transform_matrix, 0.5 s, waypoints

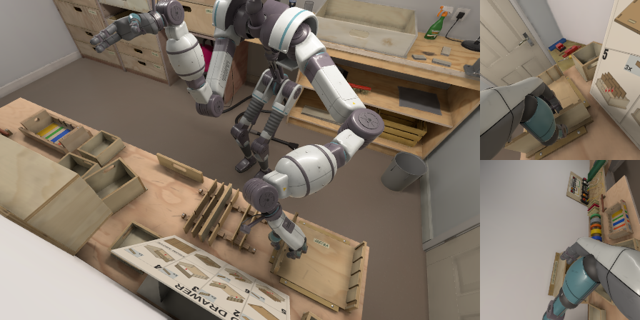R 731 -37 539, 72 69 8, 67 -67 -32, 119, tips 21 -14 152, 30 130 154, 6 130 155. L 684 695 69, 3 5 -100, 32 -95 -4, 26, tips 21 -35 152, 28 -81 154, 5 -81 154. Base. Camera 982 757 849, -46 -44 -77, -71 70 3
right matrix: 0.167 0.673 0.720 0.731 -0.279 -0.669 0.689 -0.037 0.946 -0.316 0.076 0.539; gripper: 0.119; thumb: 0.021 -0.014 0.152; index: 0.030 0.130 0.154; middle: 0.006 0.130 0.155
left matrix: 0.947 0.319 0.027 0.684 0.318 -0.947 0.052 0.695 0.042 -0.041 -0.998 0.069; gripper: 0.026; thumb: 0.021 -0.035 0.152; index: 0.028 -0.081 0.154; middle: 0.005 -0.081 0.154
base: 0.000 0.000 0.000

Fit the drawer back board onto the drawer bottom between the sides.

right matrix: 0.168 0.673 0.720 0.731 -0.279 -0.669 0.689 -0.037 0.946 -0.316 0.075 0.538
left matrix: 0.947 0.319 0.027 0.684 0.318 -0.947 0.052 0.695 0.042 -0.041 -0.998 0.079; thumb: 0.021 -0.035 0.153; index: 0.029 -0.082 0.154; middle: 0.006 -0.082 0.155
